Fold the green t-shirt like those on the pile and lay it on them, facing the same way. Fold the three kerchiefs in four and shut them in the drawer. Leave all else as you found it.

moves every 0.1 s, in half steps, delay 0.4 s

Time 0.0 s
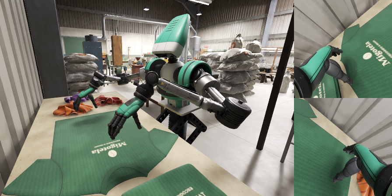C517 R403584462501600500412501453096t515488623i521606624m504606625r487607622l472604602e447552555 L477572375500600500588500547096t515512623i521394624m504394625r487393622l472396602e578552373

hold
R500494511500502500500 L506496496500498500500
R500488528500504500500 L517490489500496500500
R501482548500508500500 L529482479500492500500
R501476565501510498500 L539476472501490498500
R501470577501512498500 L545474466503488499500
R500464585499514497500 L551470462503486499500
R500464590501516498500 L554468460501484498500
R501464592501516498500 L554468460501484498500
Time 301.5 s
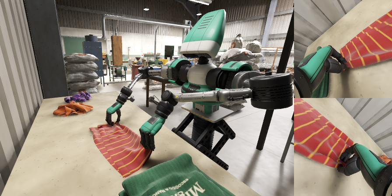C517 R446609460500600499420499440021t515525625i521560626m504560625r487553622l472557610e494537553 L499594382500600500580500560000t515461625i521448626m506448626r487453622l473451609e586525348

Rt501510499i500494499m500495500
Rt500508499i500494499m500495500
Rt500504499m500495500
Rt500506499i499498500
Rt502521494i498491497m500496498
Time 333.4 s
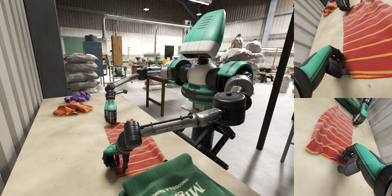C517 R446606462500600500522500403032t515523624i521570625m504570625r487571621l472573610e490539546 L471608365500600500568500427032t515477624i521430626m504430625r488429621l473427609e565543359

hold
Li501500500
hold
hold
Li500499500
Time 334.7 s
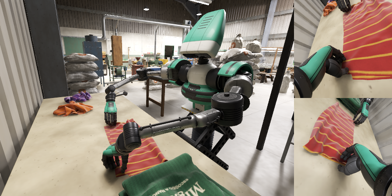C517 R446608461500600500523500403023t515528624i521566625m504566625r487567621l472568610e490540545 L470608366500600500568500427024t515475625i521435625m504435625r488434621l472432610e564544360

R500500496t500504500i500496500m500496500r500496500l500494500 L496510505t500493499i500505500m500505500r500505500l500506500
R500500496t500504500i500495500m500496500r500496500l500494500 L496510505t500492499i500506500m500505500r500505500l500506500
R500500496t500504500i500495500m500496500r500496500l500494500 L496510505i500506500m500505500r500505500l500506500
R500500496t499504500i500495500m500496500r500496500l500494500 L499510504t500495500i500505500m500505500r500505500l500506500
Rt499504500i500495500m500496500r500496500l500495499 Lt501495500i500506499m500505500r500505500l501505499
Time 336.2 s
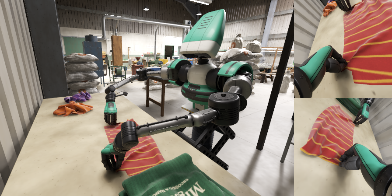C517 R446608459500600500523500403000t515540625i521552626m504551626r487547621l472549609e489540544 L468608368500600500568500427000t513454623i521455624m504453625r488453622l473451609e562544361

Rt506541477
Ri497477488
R500494500 L504502501
R502488501 L505496504
R504482501 L507486505e511484489
R506478502i497475488e502486507 L511476506
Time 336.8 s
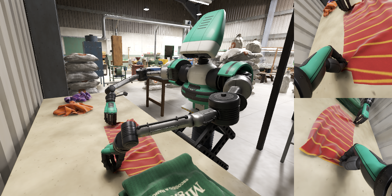C517 R446608459500600500523500403000t515542625i522551626m503549625r487547621l472549609e489540544 L468608368500600500568500427000t513454622i521454624m506452625r488453622l473451609e562544361

R506474502 L513470505m499512493
R506470502t505538478 L511466506
R505472504 L511470506
R505474504 L509472505
R504480501 L509478504t502496499i500501500m498501499r500496500l500497500
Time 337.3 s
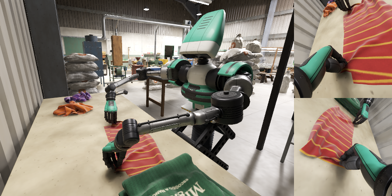C517 R447604459500600500523500403000t515544624i522553626m503549625r487547621l472549609e490538546 L469605369500600500568500427000t513453622i521454624m506451626r488453622l473451609e565540359

R504486501 L507482503t502499499i500499500m498500499l500496500
R502492501 L504490501t501502500i500498501m498499500
Lt501495497i500503499m499501499
Lt501501500i501500500m500499500
Lm500499500
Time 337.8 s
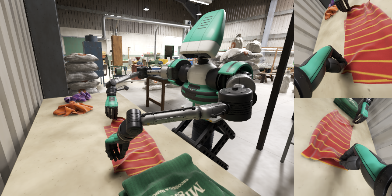C517 R448598460500600500523500403000t515544624i522553626m503549625r487547621l472549609e491536548 L472598370500600500568500427000t513454623i522451625m504450626r488451622l473450609e569537356

hold
Lt500501500
hold
hold
hold
hold
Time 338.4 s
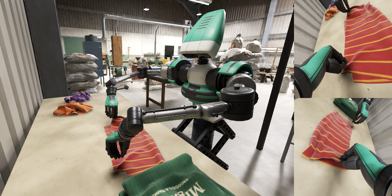C517 R448597460500600500523500403000t515544624i522553626m503549625r487547621l472549609e491536548 L472597370500600500568500427000t513456622i523450625m503449626r488449622l473447609e569537356

hold
Li499500500m500501500
hold
Lt501500500
hold
hold
Li500501500
hold
hold
hold
Lm501501500
Lm501501499
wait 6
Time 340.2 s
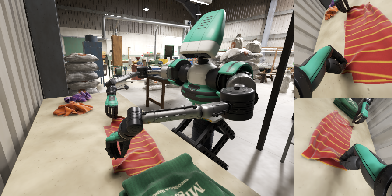C517 R448597460500600500523500403000t515545624i522553626m503549625r487547621l472549609e491536548 L472597370500600500568500427000t513456622i523450626m504449625r488449622l473447609e569537356

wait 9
Lt501499500
hold
hold
hold
hold
hold
hold
hold
hold
R504490501 L507490505
R507482503500498500500 L514482508500498500500
R511474506 L522474509500496500500
R514470509500498500500 L530470511500496500500
R517466511500496500500 L534464513500494500500
R519464512500496500500 L537464516500494500500
R519464512500496500500 L539464517500494500500e543474482
R521464512500496500500 L540466517500494500500e542474484
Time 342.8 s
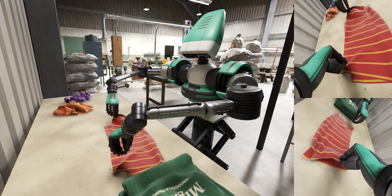C517 R450592461500600500524500403000t515545624i522553626m503549625r487547621l472549609e492534550 L477592372500600500570500428000t513456622i523450626m504449625r488449622l473447609e574534352

R523466513498496499500 L539466517500496500500
R525468514501496498500 L540468517501496498500
R525470514501496498500e510486514 L540470517501494498500
R525472514500496500500 L542472518500494500500
R528474517500496500500 L543474521500496500500
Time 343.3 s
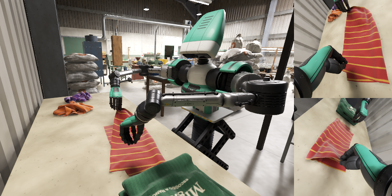C517 R456583464499600500528500404000t515545624i522553626m503549625r487547621l472549609e495532555 L487583376499600499574500432000t513456622i523450626m504449625r488449622l473447609e586528348

R532476518500496500500 L547474522500496500500
R535474520500496500500 L551474524501496498500
R539474521501496498500 L556474528501496498500
R542476525501496498500 L560474529501496498500
R546476526501496498500 L560476529e549490499
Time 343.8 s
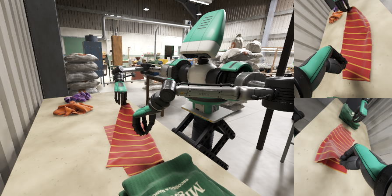C517 R462576468499600500531500405000t515545624i522553626m503549625r487547621l472549609e497530559 L498576381499600499577500436000t513456622i523450626m504449625r488449622l473447609e595526346

R545478523500496500500 L554478527500496500500
R539482521500496500500 L548482525
R530486518501496498500 L540486519501496498500
R521490512501496498500 L527490513
R505496504 L509496504
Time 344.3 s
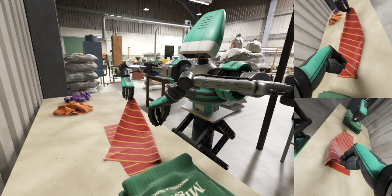C517 R474569474500600500534500406000t515545624i522553626m503549625r487547621l472549609e504529567 L513569388500600499579500438000t513456622i523450626m504449625r488449622l473447609e609524344

R489500496 L493500495502498501500
R472506485 L472506485
R455510477500498500500 L458510475500500500500
R445514471 L447514469
R441516469e462494458 L446516469
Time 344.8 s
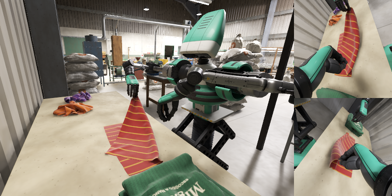C517 R478567477500600500537500407000t515545624i522553626m503549625r487547621l472549609e508529570 L520567392500600500581500441000t513456622i523450626m504449625r488449622l473447609e616525345

R447516471 L449518472e457494501
R452516475 L454520474
R457522477 L459520478
R461528479 L463528479
R461530479 L462530477
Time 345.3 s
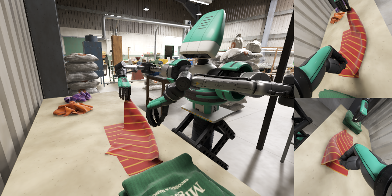C517 R464571470500600500538500407000t515545624i522553626m503549625r487547621l472549609e498528560 L507571384501600500581500441000t513456622i523450626m504449625r488449622l473447609e605524345

R463534479 L462534477
R465536480 L465538480
R466536483 L467538481
R468538483 L468536483
R468538482 L470538484
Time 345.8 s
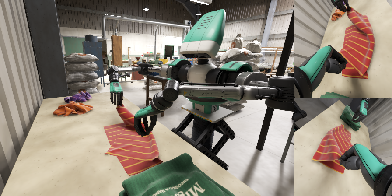C517 R454578465500600500538500407000t515545624i522553626m503549625r487547621l472549609e493530553 L497578379500600500581500441000t513456622i523450626m504449625r488449622l473447609e597525345

R470540484 L472540485
R473540486 L472542483e471512508
R477540487 L475540486t500500499
R481536488 L480536490
R484530492 L486530492
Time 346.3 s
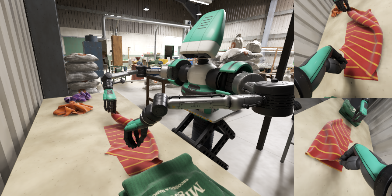C517 R444589459500600500538500407000t515545624i522553626m503549625r487547621l472549609e488534541 L487589373500600500581500441000t513456622i523450626m504449625r488449622l473447609e587531347

R487522495e496502483 L489522494
R494512498 L495512496
hold
R502500501 Lt500499501
hold
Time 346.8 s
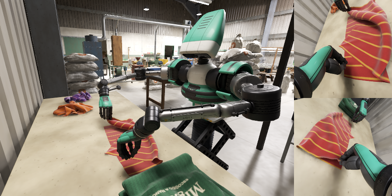C517 R439599457500600500538500407000t515545624i522553626m503549625r487547621l472549609e486538535 L481599371500600500581500441000t513457622i523450626m504449625r488449622l473447609e581535349

Lt500499500
hold
hold
Lm500502500
hold
hold
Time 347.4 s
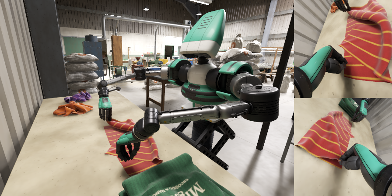C517 R439599456500600500538500407000t515545624i522553626m503549625r487547621l472549609e486538534 L481599370500600500581500441000t513457622i523450626m504450626r488449622l473447609e581535349

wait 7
Li499501499
hold
hold
hold
hold
Li500502500
hold
hold
Lt500498500
hold
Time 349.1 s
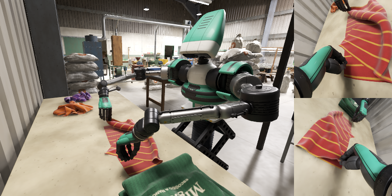C517 R439599456500600500538500407000t515545624i522553626m503549625r487547621l472549609e486538534 L481599370500600500581500441000t513457622i522449625m504450626r488449622l473447609e581535349

Lt500498500
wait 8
L494498504500504500500t500499500i500501500m500500499r500499500l500499500
L488494510500506500500t500507501i501491502m500492501r499492501l499492501
L482494514500508500500t500519501i502483502m499482500r500486501l499483501
L477492517500512500500t500525501i500480500m500479500r500476501l500482501
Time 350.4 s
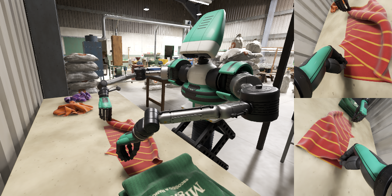C517 R439599456500600500538500407000t515545624i522553626m503549625r487547621l472549609e486538534 L481599370500600500581500441000t513457623i522450626m504450626r488449622l473447609e581535349

L474492518502514501500i500481500m501486499r500482499l501484500
L473492522502514501500t501510500i498486498m501491499l501491499
L472494524500514500500t501503500i499492499l500494499
L472496524499516502500i499497499m500497500
L472498524501516503500t501500500
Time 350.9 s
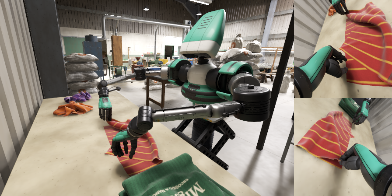C517 R439599456500600500538500407000t515545624i522553626m503549625r487547621l472549609e486538534 L476598374500600500575501434033t513479624i523432627m504429626r488427623l472428610e575536352

L472498524502514501500e462502526
L471500525500514500500t501499500e459500529
L470502527499514502500e460504532
L470504529500514500500
L470506529500512500500
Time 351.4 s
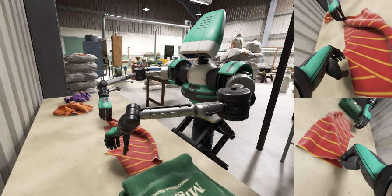C517 R439599456500600500538500407000t515545624i522553626m503549625r487547621l472549609e486538534 L468597381499600502565502424042t514482624i521424626m504425625r487424622l472422609e564538359

L472510530500512500500
L473510526499514502500
L477512521499514502500
L484514520502512501500
L490518515500508500500
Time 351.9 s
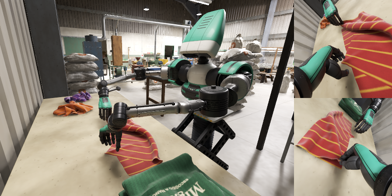C517 R439599456500600500538500407000t515545624i522553626m503549625r487547621l472549609e486537534 L460598388499600502555502416042t515482624i521424626m504425625r487424622l472422609e553540370

L495522509
L498522506
L499518504
L500510500
hold
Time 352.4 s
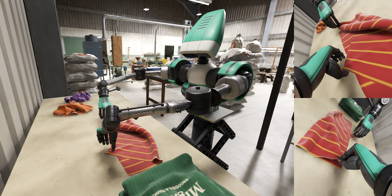C517 R439599457500600500538500407000t515545624i522553626m503549625r487547621l472549609e486537534 L456603393499600502547502412042t515481624i521424626m504425625r487424622l472422609e546543380

L500500500
hold
hold
hold
hold
hold
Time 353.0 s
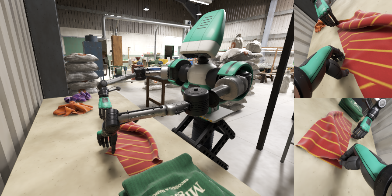C517 R439599456500600500538500407000t515545624i522553626m503549625r487547621l472549609e486537534 L456606393499600502547502412042t515481624i521424626m504425625r487424622l472422609e545544381

L500502500t500497500i500503499m500503500r500503500l501503500
L499504502t501495499i500505499m500502499
L499508502t500499500i500503500m500502500r500502500
L497510501t501496500i500502500m500501500r500501500l500501500
L499512502t501489498i499505499m500503499
L499510502t500499500i500501500m500501500
L499510502t500504501i500498501
L499510502t499508502i500496501m500499501
Lt499508501
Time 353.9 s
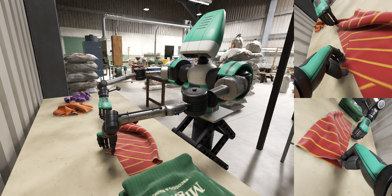C517 R439599456500600500538500407000t515545624i522553626m503549625r487547621l472549609e486537534 L455608394499600502547502412034t515477624i521429625m504427625r487427621l473425609e544545384

Li500496500
Lt499508501i500496500
hold
Lt499508502
hold
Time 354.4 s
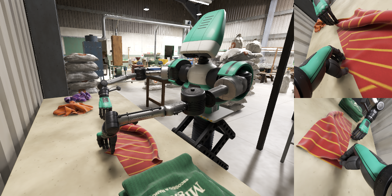C517 R439599457500600500538500407000t515545624i522553626m503549625r487547621l472549609e486537534 L455608394498600502547502412031t515475624i521429625m504428625r487427621l473425609e544546385

L502512494t499508501i500498501
L502512494t500500501i500502501m500504500r500504500l500504500
Lt500497500i500505500m500505500r500505500l500505500
Lt500496500i500507500m500505500r500505500l500505500
Lt499495500i500508500m500505500r500505500l500505500
